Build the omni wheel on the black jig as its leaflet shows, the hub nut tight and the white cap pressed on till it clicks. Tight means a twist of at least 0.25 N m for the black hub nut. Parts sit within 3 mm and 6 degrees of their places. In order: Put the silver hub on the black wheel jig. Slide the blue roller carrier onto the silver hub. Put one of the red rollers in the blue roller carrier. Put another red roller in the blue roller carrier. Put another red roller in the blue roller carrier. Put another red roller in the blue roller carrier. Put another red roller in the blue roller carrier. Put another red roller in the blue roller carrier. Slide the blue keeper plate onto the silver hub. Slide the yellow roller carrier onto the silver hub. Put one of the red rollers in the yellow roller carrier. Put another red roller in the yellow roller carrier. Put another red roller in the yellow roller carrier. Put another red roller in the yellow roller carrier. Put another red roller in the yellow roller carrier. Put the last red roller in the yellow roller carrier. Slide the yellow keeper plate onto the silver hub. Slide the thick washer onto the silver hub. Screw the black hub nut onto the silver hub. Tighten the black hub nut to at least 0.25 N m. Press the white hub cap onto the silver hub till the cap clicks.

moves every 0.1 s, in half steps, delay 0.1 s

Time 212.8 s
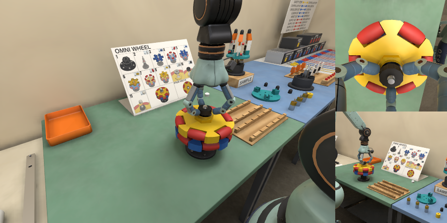C530 R526558348500600499510500400042t500471633i525514633m475514632e548436288

hold
R500502500
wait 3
Rt500512500i489494500m510495501
hold
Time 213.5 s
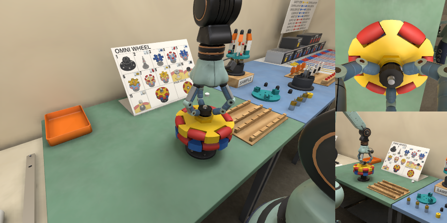C530 R526558348500600500510500400042t500471633i525514633m475514632e548436289

Rt500508500i490495500m510494500
Rt500503495i493496494m505497495
Rt500508492i486491488m512493489
Rt500514489i481488483m518490484
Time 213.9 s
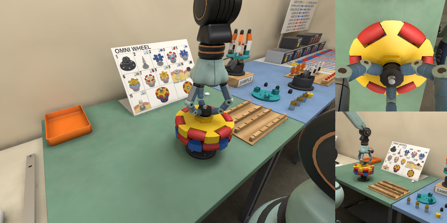C530 R526557348500600500510500400032t500476635i521512635m480512634e548436288

R500500500502526499500t500514491i481490485m517491487
R500498500502570499500i482490486
R499498498500602500500t500513492
R500500500500614500500
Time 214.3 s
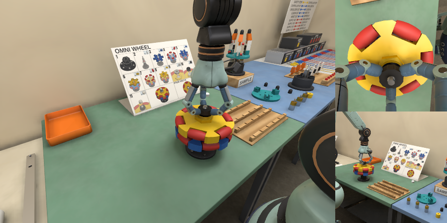C530 R526558348500600500486500401031t500476632i521511633m480511632e548436289

R500498500500614500500
R499498498500612500500
R499498498500614500500
R500498500499616498500
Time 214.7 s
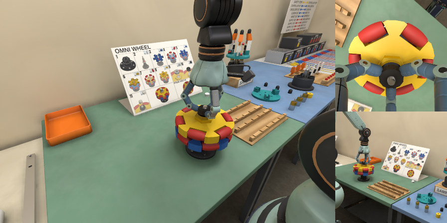C530 R526558348500600500417500445031t500476632i521511632m480511632e548436288

R500498500499614498500
R499498498500612500500
R499498498500614500500
R500498500500614500500
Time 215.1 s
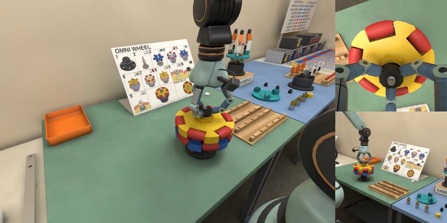C530 R526558348500600500404500527031t500476632i521511633m480511632e548436288

R500498500500612500500
R499498498500614500500
R497498499500616500500
R498498501497616499500
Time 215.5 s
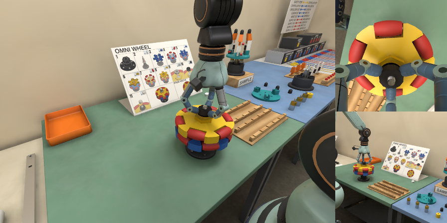C530 R526558348500600500458500591031t500476632i521511632m480511632e548436288

R500498500498614501500
R500498500500614500500i482489486m516491488
R500498500499612498500
R498498501499616498500
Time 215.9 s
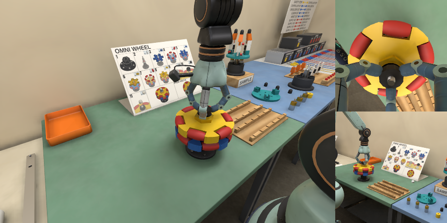C530 R526558348500600500541500591031t500476632i521511632m480511632e548436289

R498498501500612500500
R500498500500614500500
R500498500500616500500
R500498500500614500500
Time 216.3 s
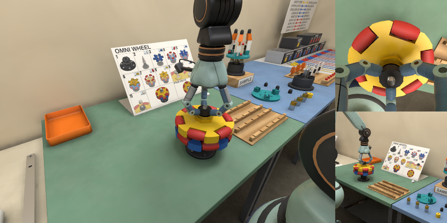C530 R526558348500600500598500518031t500476632i521511632m480511632e548436289

R500498500500614500500
R500498500499616498500
R500498500499600498500
R500498500500574500500
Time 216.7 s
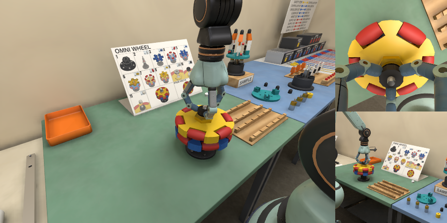C530 R526558348500600500584500446031t500476632i521511632m480511632e548436289

R500498500500546500500
R500498500500520500500
hold
hold
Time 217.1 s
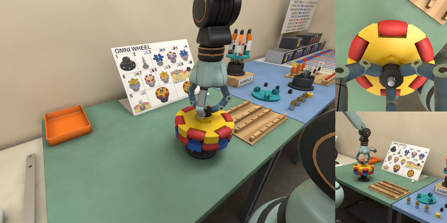C530 R526558348500600500558500419031t500476632i521511632m480511632e548436289

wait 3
R500496500
hold
hold
Rt500507497i490493494m509495495
Rt500499500i499500500m501500500
Rt500498500i502501500m498501500
Rt500496500i503502500m496502500
Rt500496499i503502499
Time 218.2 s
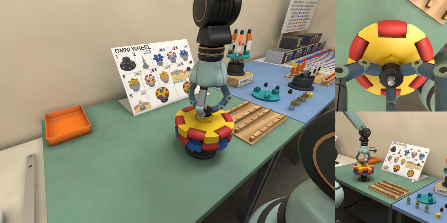C530 R526558348500600500558500419035t500474633i522512633m478512633e548436289

hold
Rt500499500m498501500
Ri501501500
R499500498500474500500m499501500
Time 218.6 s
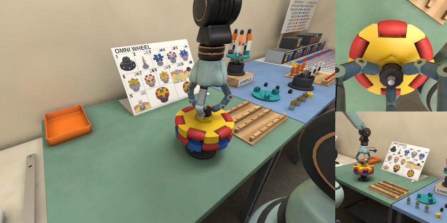C530 R526558348500600500558500419041t500471632i525514632m476514633e548436288

R500500500500428500500
R500500500500398500500
R500500500498390501500
R500500500499386503500
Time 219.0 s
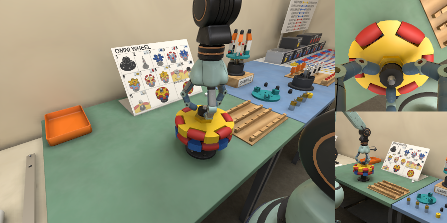C530 R525558348500600500592500462042t500471633i525514632m475514633e548436288

R500500500501386502500
R502500499501384502500
R500500500500384500500
R500500500500386500500
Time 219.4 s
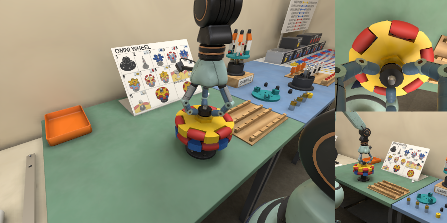C530 R526558348500600500589500546042t500471633i525514632m475514633e548436288

R500500500500388500500
R500500500501384502500
R500500500501386502500
R500500500500386500500
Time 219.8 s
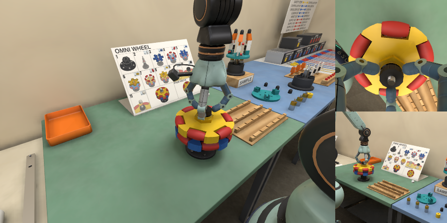C530 R525558348500600500524500597042t500471633i525514632m475514633e548436288

R500500500500388500500
R500500500500384500500
R500500500500388500500
R500500500500384500500
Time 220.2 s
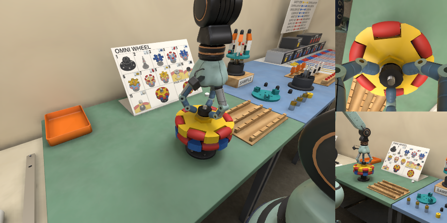C530 R526558348500600500443500582042t500471633i525514632m475514633e548436288

R500500500500384500500
R500500500500386500500
R500500500500388500500
R500500500500386500500
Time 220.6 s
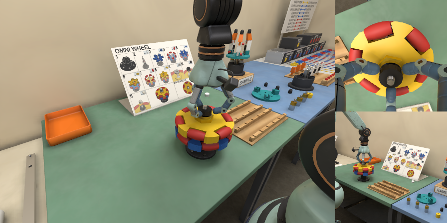C530 R526558348500600500401500511042t500471633i525514632m475514633e548436288

R500500500500386500500
R500500500501384502500
R500500500501386502500
R500500500500388500500
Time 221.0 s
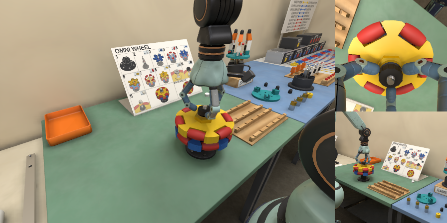C530 R525558348500600500427500431042t500471633i525514632m475514633e548436288

R500500500500386500500
R500500500500398500500
R500500500500424500500
R500500500500454500500
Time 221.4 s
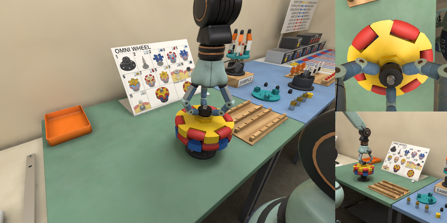C530 R526558348500600500496500400042t500471633i525514632m475514633e548436288

R500500500500480500500
hold
hold
hold
hold
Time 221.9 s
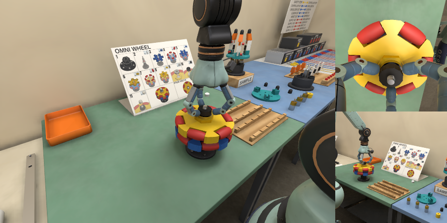C530 R525558348500600500510500401042t500471633i525514632m475514633e548436289

R500502500
hold
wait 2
Rt500513500i490494500m510494500
hold
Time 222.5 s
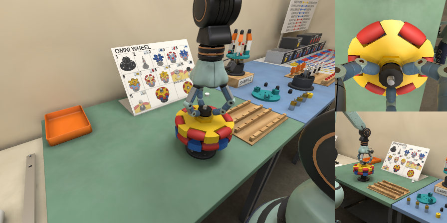C530 R525558348500600500510500401041t500471633i525514632m475514633e548436289

Rt500511500i490495500m510494500
Rt500502496i494497495m506496495
Rt500508492i487492488m513492488
Rt500513489i482489483m519489483
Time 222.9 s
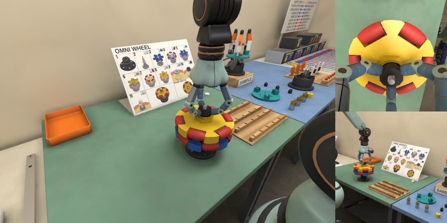C530 R525558348500600500510500401032t500476634i521512634m479512634e548436289

R500500500500526500500t500509493i487493490m513493490
R500498500500572500500t500508495i488493492m512494492
R500498500500602500500
R500498500500612500500t500509495i487493492m512493492
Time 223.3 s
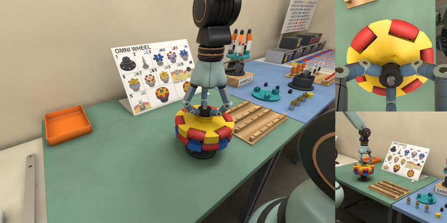C530 R525558348500600500475500403031t500476632i521511632m480511632e548436289

R502498499500614500500t500511493i485492490m514492490
R502498499500614500500t500512493i483491489m516491489
R500498500500614500500t500513492i483490488m517491488
R500498500500614500500
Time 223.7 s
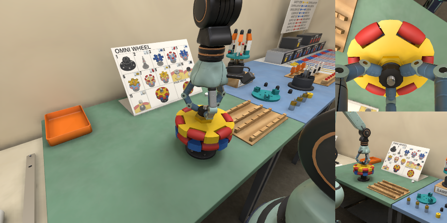C530 R525558348500600500411500454031t500476632i521511632m480511632e548436289

R500498500498616501500
R499498498498616501500
R499498498499614498500
R499498498499616498500
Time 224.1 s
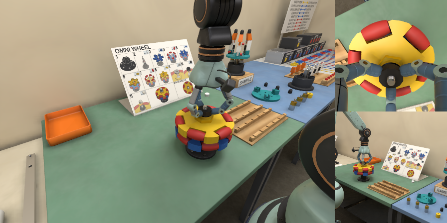C530 R526559348500600500407500537031t500476632i521511632m480511632e548436289

R499498498500614500500
R499498498500614500500
R499498498500616500500
R499498498500616500500
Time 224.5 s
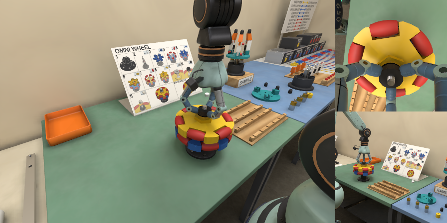C530 R526559348500600500468500595031t500476632i521511632m480511632e548436289

R499498498500614500500
R499498498500612500500
R498498501500612500500
R498498501500616500500
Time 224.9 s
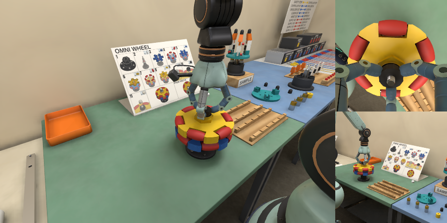C530 R526559348500600500549500587031t500476632i521511632m480511632e548436289

R498498501499616498500m516490489
R497498499499612498500
R498498501500614500500
R500498500500614500500
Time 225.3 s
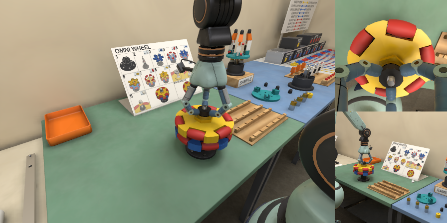C530 R526559348500600500598500519031t500476632i521511632m480511632e548436289

R500498500499614498500
R498498501499614498500
R498498501500602500500
R500498500500574500500
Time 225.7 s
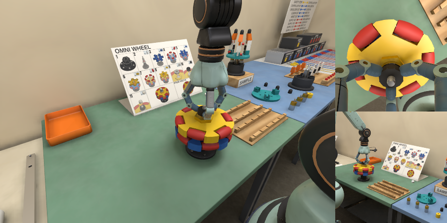C530 R525559348500600500579500439031t500476632i521511632m480511632e548436289

R500498500500548500500
Rt500511493i485491489m514491490
Rt500509495i488493492m510493493
hold
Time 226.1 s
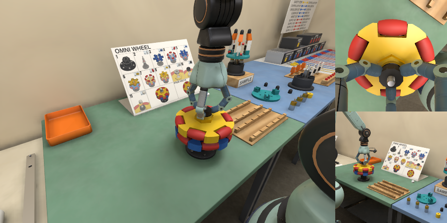C530 R525559348500600500559500419031t500476632i521511632m480511632e548436289

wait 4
R501496502
hold
Rt500510494i488492491m511492492
Rt500509494i489492492m511493493
Rt500507496i491494494m508495495
Rt500502499i497498499m503498499
Rt500499500i501501500m499501500
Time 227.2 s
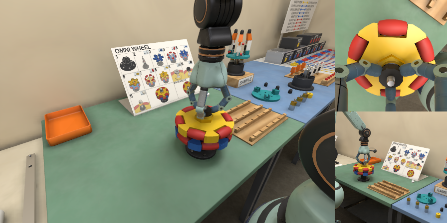C530 R526559348500600500559500419031t500476632i521511632m480511632e548436289

Rt500497500i503502500m498501500
Rt500495500i504502499m497502499
R500500500
Rt500498500
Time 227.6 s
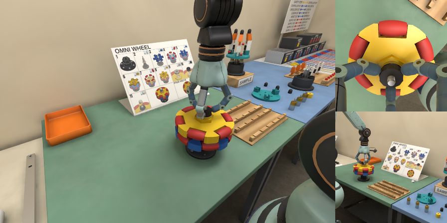C530 R526558348500600500559500419039t500472633i524513632m476513632e548436289

Rm499501500
R500500500500494500500i500501501
R500500500500456500500
R500500500500414500500
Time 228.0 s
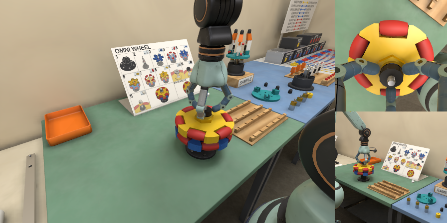C530 R526558348500600500563500423042t500471633i525514632m475514632e548436289

R500500500500392500500
R500500500500388500500
R500500500500390500500
R500500500500390500500
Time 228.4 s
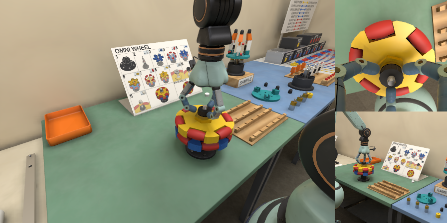C530 R526558348500600500600500491042t500471633i525514633m475514632e548436289

R500500500501392502500
R500500500501392502500
R500500500500388500500
R500500500500390500500
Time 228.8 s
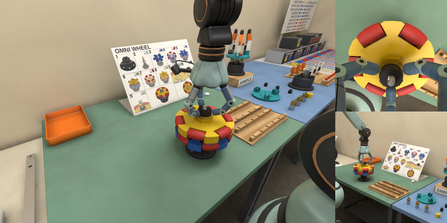C530 R526558348500600500567500574042t500471633i525514633m475514632e548436289

R500500500500390500500
R500500500500392500500
R500500500500388500500
R500500500498390501500
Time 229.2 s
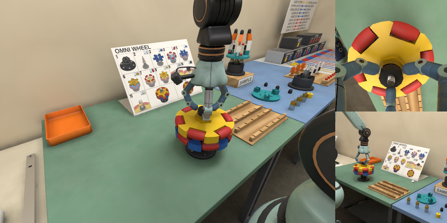C530 R526558348500600500491500600042t500471633i525514633m475514632e548436289

R500500500500390500500
R501500502500388500500
R500500500500388500500
R498500501500388500500
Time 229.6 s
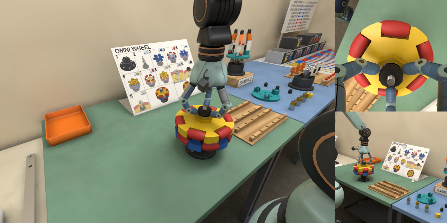C530 R526558348500600500427500569042t500471633i525514633m475514632e548436289

R498500501500390500500
R500500500500390500500
R500500500501390502500
R500500500501392502500
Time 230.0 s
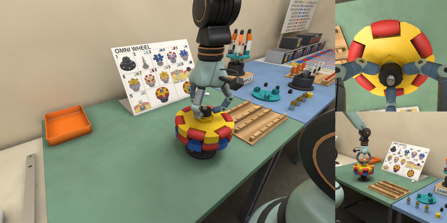C530 R525558348500600500400500493042t500471633i525514633m475514632e548436289

R500500500500416500500
R500500500500442500500
R500500500500470500500
hold
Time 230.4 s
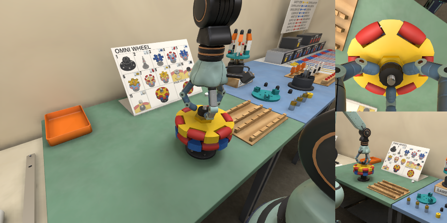C530 R525558348500600500419500441042t500471633i525514633m475514632e548436289

hold
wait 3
R500502500
hold
hold
